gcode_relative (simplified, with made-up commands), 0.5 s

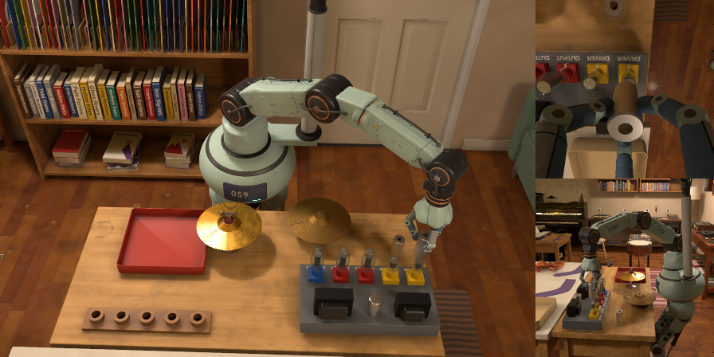R 436 497 228, -1 -2 -100, 50 86 -2, 29, tips 0 -21 146, 20 11 146, -20 11 146. Base. Camera 1436 106 1348, -74 -2 -67, -2 100 0

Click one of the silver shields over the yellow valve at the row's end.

G91 G1 X-1.3 Y3.2 Z-6.0 A0.3 B-0.2 C0.0 S14.2
